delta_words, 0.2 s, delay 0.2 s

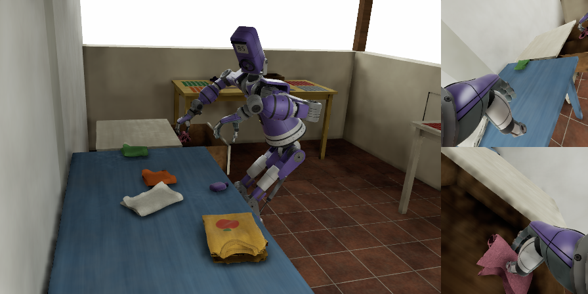R -226 824 2662, 0 100 0, -95 0 -32, 25, tips 15 27 124, 21 67 125, 4 67 125, -12 63 122. L 52 568 1798, -13 99 4, 95 14 -28, 60, tips 15 -9 124, 21 -84 126, 4 -84 125, -12 -85 122. Base. Camera 1560, 1 32 95, 100 -5 0

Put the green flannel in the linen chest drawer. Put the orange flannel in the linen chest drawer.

R right 23 up 59 away 1 ccw 4 open 16t500490500i500510501m500510500r500512500 L right 0 open 1t500500500i500500500m500500500r500500500 B500500500
